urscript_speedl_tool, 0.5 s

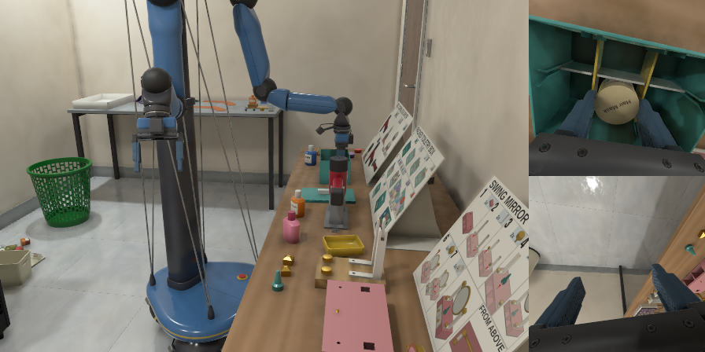R -270 324 1065, 5 90 -43, 99 2 15, 94. L 299 508 1708, 0 100 0, 11 0 99, 58. Base. Camera 1336, 0 31 95, 100 1 0

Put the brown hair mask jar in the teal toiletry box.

speedl(in_tool([0.000, 0.000, 0.000, 0.00, 0.00, 0.00]), a=5) # right
rq_move(0) # right
speedl(in_tool([-0.001, 0.000, 0.009, 0.00, 0.00, 0.00]), a=5) # left
rq_move(57) # left
set_base([0.000, 0.000, 0.000])
